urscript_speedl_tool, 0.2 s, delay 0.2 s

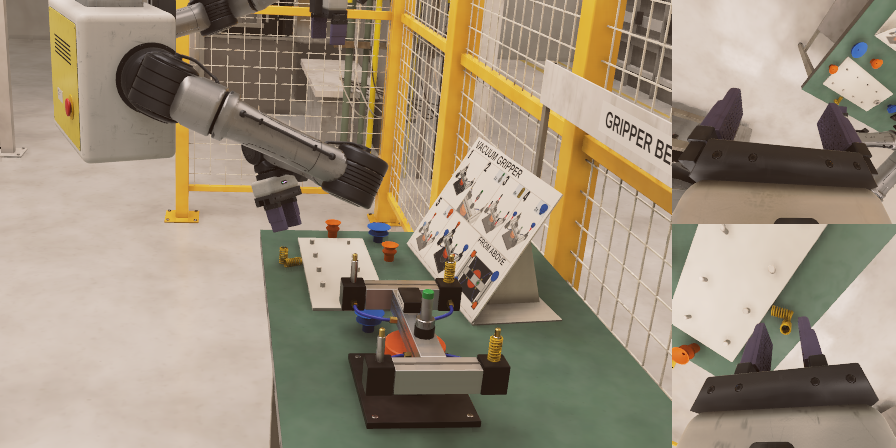R -68 651 1781, 33 91 -24, -60 0 -80, 35. L -1 311 2216, 0 100 0, 45 0 -89, 94. Camera 740, 2 34 94, 100 -6 0

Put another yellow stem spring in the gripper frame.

speedl(in_tool([-0.003, 0.002, -0.001, 0.00, 0.03, -0.01]), a=5) # right
rq_move(161) # right
speedl(in_tool([0.000, 0.000, 0.000, 0.00, 0.00, 0.00]), a=5) # left
rq_move(0) # left
